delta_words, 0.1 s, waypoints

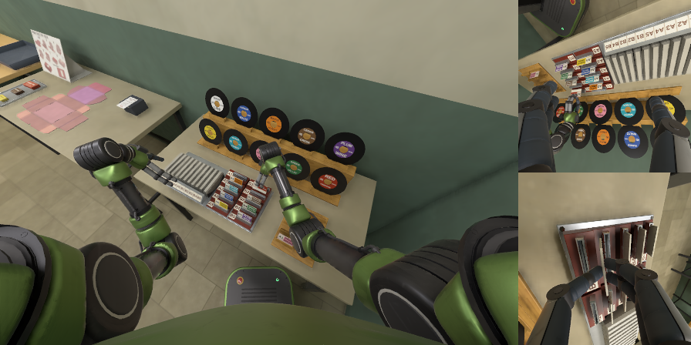R 10 767 439, -28 90 -33, -42 -43 -80, 0, tips 0 -9 145, 12 7 147, -12 7 147. L -369 563 390, 42 89 17, -58 12 81, 126, tips 0 75 145, 12 -74 147, -12 -74 147. Base. Camera 878, 0 83 56, 100 0 0

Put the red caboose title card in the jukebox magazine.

R left 3 down 1 near 5t500505497i500494498m500495498 L right 0 tipaway 0 B500500500
